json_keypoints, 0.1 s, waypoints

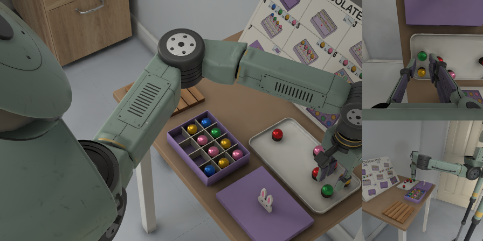R 754 -122 67, -1 0 -100, -1 100 0, 30. Base. Camera 99 -472 1054, 36 53 -76, 82 -57 0
{"arm": {"points": [755.2, -122.3, 187.1, 754.4, -147.7, 67.1, 754.0, -97.2, 67.1]}, "base": [0.0, 0.0, 0.000]}

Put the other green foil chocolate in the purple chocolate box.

{"arm": {"points": [756.3, -122.2, 178.2, 756.5, -148.0, 58.4, 756.0, -97.5, 58.1]}, "base": [-0.6, 0.3, 0.000]}
